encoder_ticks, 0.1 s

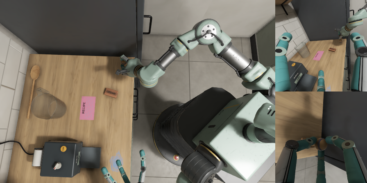R joints 106 -4 -112 90 -149 88 -40, 608 99 74, 74 0 -67, 33 -87 37, 25, tips 0 -20 146, 18 10 147, -18 10 146. L joints 143 138 -82 143 -84 72 -104, 256 408 265, 94 -34 -7, -32 -92 21, 142, tips 0 82 147, 71 -41 147, -71 -41 147. Torso joints 321. Camera 297 290 966, 16 -15 -98, -68 -73 0
3252,2000,771,3074,348,3048,1597,25,0,-20,146,18,10,147,-18,10,146,3670,3621,1114,3681,1087,2870,864,142,0,82,147,71,-41,147,-71,-41,147,321

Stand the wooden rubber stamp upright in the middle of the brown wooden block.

3275,2031,792,3111,374,2975,1549,10,0,-7,140,-2,-1,136,2,-1,136,3670,3621,1114,3681,1087,2870,866,142,0,82,147,71,-41,147,-71,-41,147,321
